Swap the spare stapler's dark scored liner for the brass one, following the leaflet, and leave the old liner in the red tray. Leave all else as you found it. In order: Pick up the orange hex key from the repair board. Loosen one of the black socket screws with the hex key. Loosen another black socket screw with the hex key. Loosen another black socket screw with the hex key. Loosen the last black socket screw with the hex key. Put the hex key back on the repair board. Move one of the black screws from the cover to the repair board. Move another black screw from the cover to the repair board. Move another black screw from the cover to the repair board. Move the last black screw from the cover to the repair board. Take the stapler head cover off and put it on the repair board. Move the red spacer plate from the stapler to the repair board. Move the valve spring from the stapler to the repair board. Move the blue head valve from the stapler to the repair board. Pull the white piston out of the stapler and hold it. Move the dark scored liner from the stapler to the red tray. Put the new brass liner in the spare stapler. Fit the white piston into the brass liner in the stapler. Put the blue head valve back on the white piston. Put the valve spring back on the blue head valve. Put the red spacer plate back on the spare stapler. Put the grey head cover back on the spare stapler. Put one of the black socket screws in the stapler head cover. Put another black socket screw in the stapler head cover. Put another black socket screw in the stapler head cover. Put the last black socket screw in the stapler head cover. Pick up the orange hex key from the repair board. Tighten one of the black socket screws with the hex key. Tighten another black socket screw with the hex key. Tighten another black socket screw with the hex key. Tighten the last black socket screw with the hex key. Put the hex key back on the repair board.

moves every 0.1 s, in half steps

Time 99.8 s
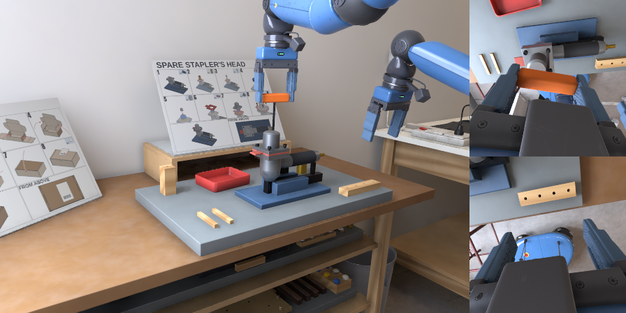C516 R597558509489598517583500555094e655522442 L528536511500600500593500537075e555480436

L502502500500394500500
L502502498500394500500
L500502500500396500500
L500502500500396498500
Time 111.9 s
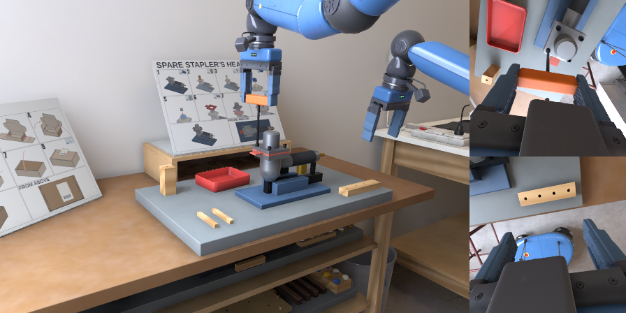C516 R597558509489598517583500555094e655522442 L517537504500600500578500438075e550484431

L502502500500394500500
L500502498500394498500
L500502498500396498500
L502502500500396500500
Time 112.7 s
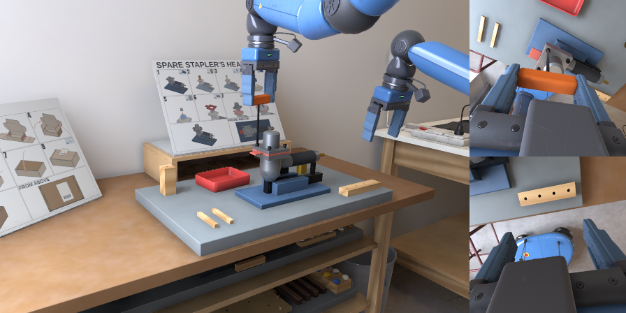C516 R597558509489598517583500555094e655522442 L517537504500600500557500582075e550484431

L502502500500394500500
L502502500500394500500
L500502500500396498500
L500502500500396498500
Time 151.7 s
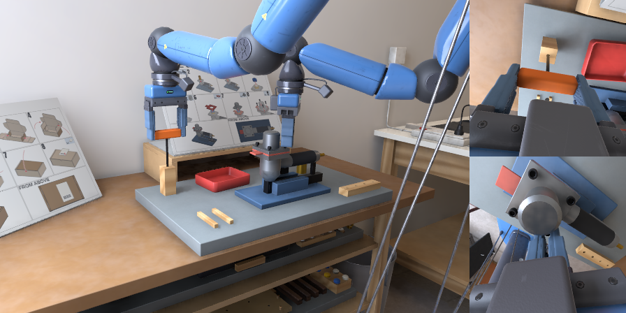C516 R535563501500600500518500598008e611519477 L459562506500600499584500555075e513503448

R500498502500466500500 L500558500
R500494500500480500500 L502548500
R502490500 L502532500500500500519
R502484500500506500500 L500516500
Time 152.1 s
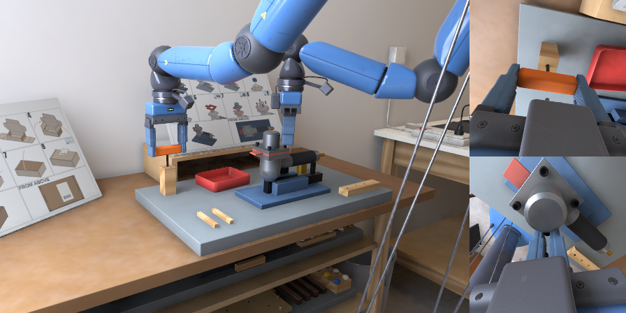C516 R536561501500600500507500600008e611519477 L459572507501600499584500555076e513503449

R504480500500514500500
R517482506500514500500
R538492514500512498500
R561508522500518498500
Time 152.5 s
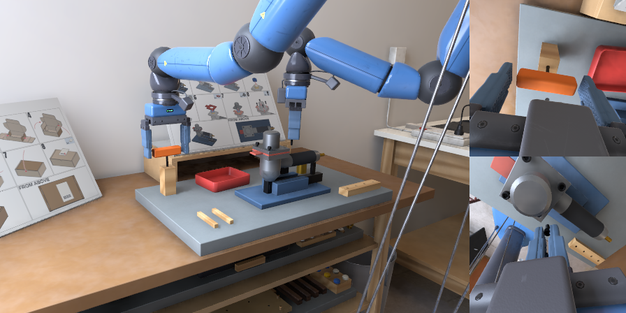C516 R541559503500600500518500598008e613520477 L459572506501600499584500555094e513503449

R581522528500528500500
R590530531502534500500
R590534533502534500500 L502496500
R588536533500534500500 L500490500
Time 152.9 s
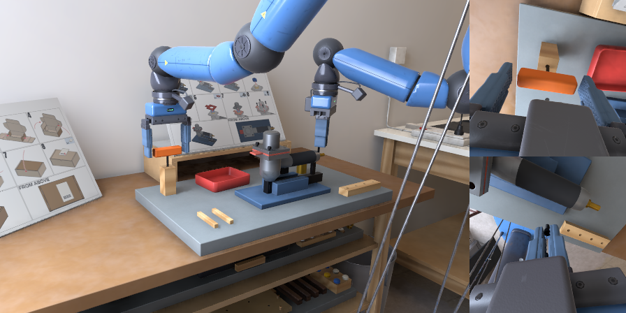C516 R561566510500600500542500591008e629524474 L459571507501600499584500555094e513503449

R588538531500534498500 L500480500
R586540531502534498500 L500468500
R586542531502534500500 L500462496
R586542529500534500500 L497466486
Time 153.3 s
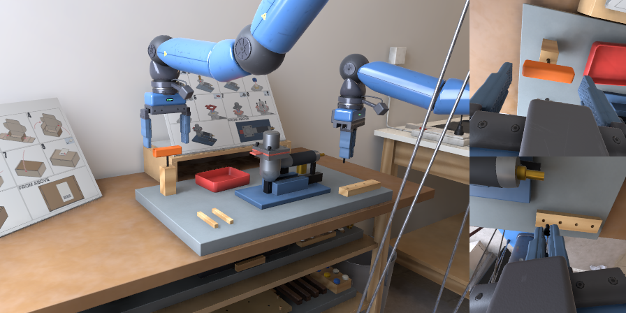C516 R581575517500600500565500576008e641525468 L459564506500600499584500555094e513503448

R586542529500534500500 L495474472
R584546529502534500500 L489478455
R579546528502530498500 L484480443502500500500
R563542522502522498500 L486484447
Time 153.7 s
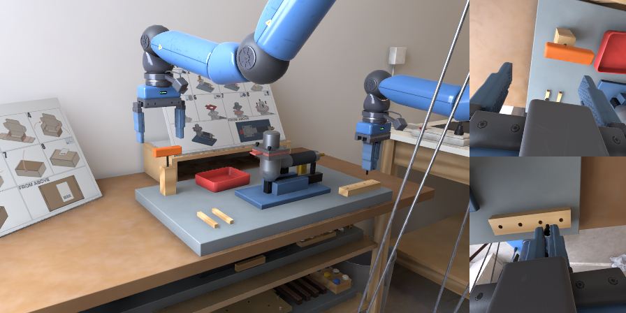C516 R599585524500600499581501558008e647525461 L456559496500600500584500555094e514507442

R542534514502512498500 L490490459
R521520508 L494494479
R507506505500502500500
R500500502
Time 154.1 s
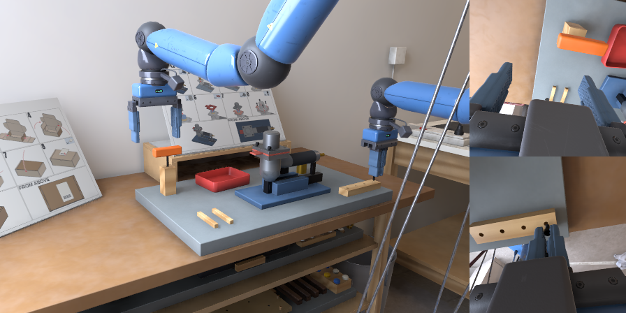C516 R603589525500600500583500555008e648525459 L455558492501600500584499555094e515509439

hold
hold
R498502498
R498504498
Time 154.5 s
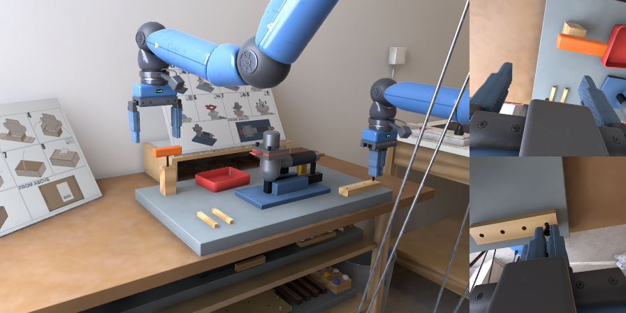C516 R602589525500600500583500555008e648525459 L455558492501600500584500555094e515509439

R498506500
R500508500
R500510500 L500500500
R500510500
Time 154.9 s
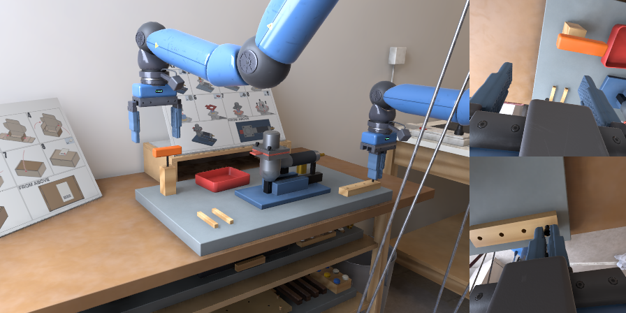C516 R602591525500600500583500555008e648525460 L455558492501600500584500555094e515509439

R500510500
R500510500
R500508500
R500504500
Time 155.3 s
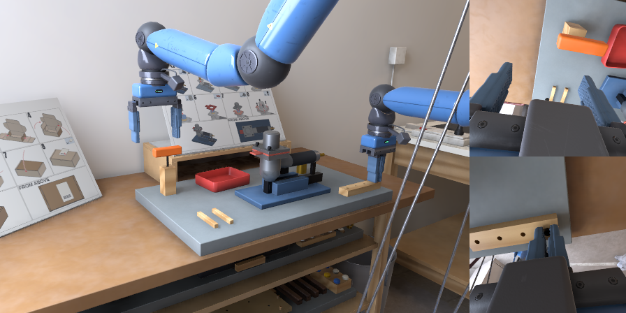C516 R602593525500600500583500555008e647525460 L455558492501600500584500555094e515509439

R500502500
hold
hold
R502500500500500500516
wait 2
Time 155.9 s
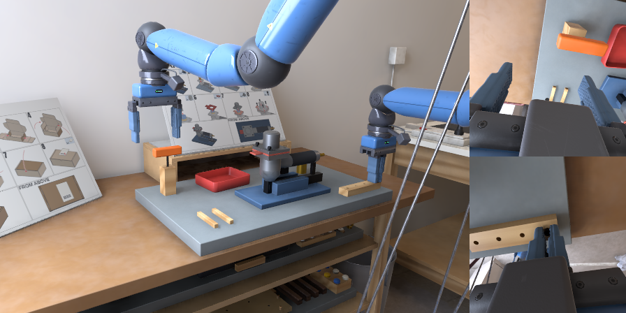C516 R602594525500600500583500555009e647525460 L455558492501600500584500555094e515509439

hold
hold
hold
R500498498
R500492498
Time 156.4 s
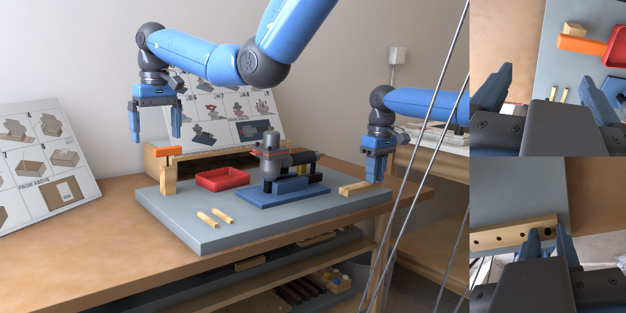C516 R602593525500600500583500555024e647525460 L455558492501600500584500555094e515509439

R496480500
R482460498500506500500
R463442494500516500500
R439436490500526500500
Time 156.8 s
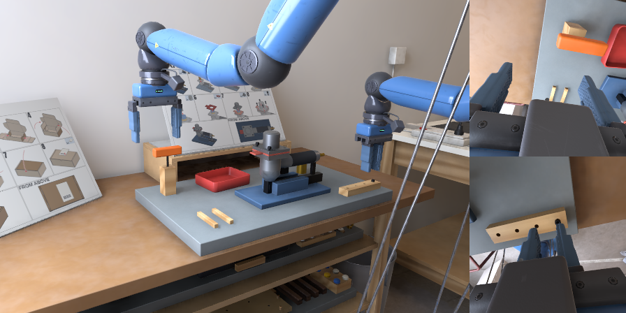C516 R596583524500600500588500548024e647525461 L455558492501600500584500555094e515509439

R420438486500532500500
R410444485500536500500
R406450484498536500500
R404454484498536500500
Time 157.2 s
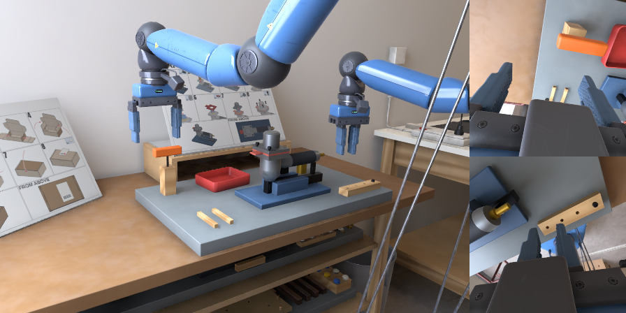C516 R576571520501600500597499523024e639525470 L455558492501600500584500555094e515509439

R400456484500536502500
R400460482500536502500
R400462482498536500500
R400466482498536500500
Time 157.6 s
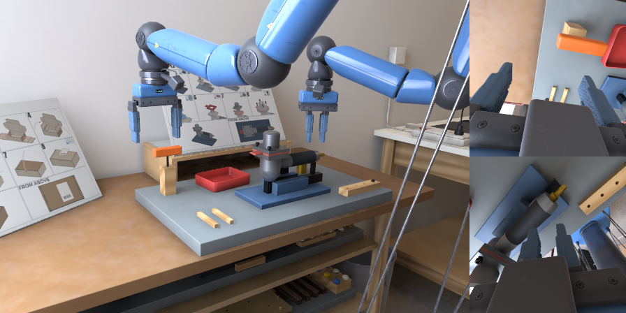C516 R554562517501600500600499494024e624522478 L455558492501600500584500555094e515509439

R398470483500536502500
R398476485500536502500
R406484484500532500500
R428500487500522500500
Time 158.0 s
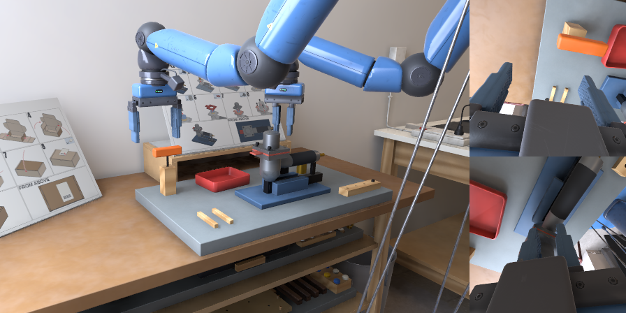C516 R532558513501600500595499469024e606516483 L455558492501600500584500555094e515509439

R455512493500510502500
R481510496
hold
hold
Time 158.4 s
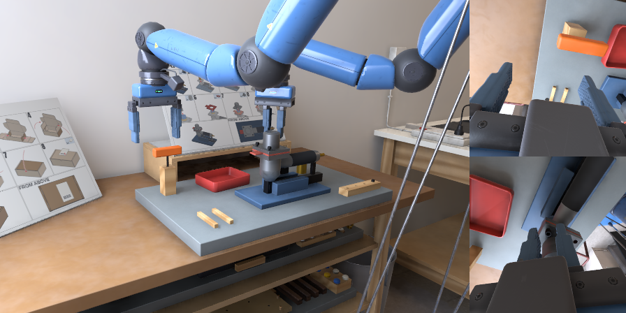C516 R528560512500600500594500467024e601514483 L455558492501600500584500555094e515509439

hold
hold
hold
R498510498498502500500
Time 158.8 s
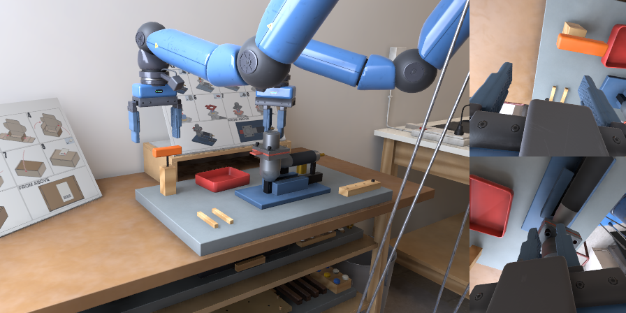C516 R528560512500600500594500467024e602514483 L455558492501600500584499555094e515509439

R498520498498502500476
R500516498
hold
hold
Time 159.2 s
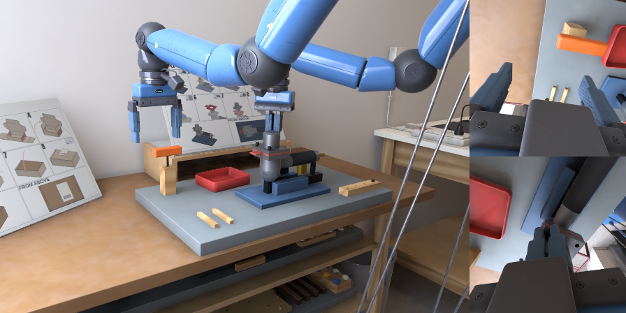C516 R528563512500600500594500466009e602514483 L455558492501600500584500555094e515509439

R500498500
hold
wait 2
R500498500500484500500
R500498500500468500500
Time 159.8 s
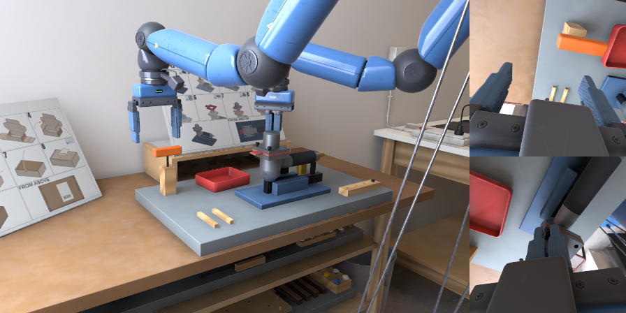C516 R528563512500600500597500475009e602514483 L455558492501600500584500555094e515509439

R498498500500464500500
R498498500500468500500
R500496500500480500500
R500492500
